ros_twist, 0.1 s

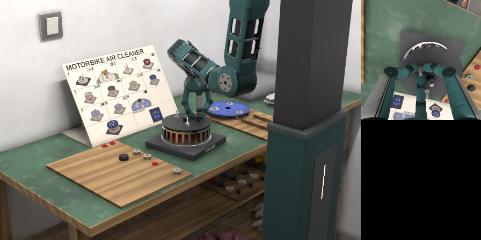R 356 -124 904, 0 0 -100, 25 97 0, 14, tips 0 -16 152, 13 8 152, -13 8 152. Base. Camera -730 1197 1541, 62 -70 -36, -75 -66 0

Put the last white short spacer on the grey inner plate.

twist: {linear: {x: 0.000, y: 0.000, z: 0.037}, angular: {x: 0.00, y: 0.00, z: 0.00}}
gripper: {position: 0.023}
thumb: {thumb_x: 0.000, thumb_y: -0.034, thumb_z: 0.001}
index: {index_x: 0.039, index_y: 0.025, index_z: -0.001}
middle: {middle_x: -0.039, middle_y: 0.025, middle_z: -0.001}
cmd_vel: {linear: {x: 0.000, y: 0.000}, angular: {z: 0.00}}
